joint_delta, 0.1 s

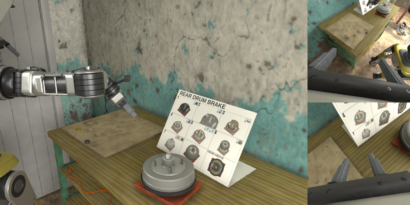R joints 72 115 -80 134 -127 82 92, 265 -542 187, 21 -57 -80, -92 -39 4, 50. L joints 79 48 -44 99 123 -90 138, 411 123 389, -7 -77 -64, -98 16 -9, 110. Torso joints 453. Base. Camera -825 -841 631, 93 17 -34, 18 -98 -2

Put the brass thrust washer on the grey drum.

R487441503522479496506500
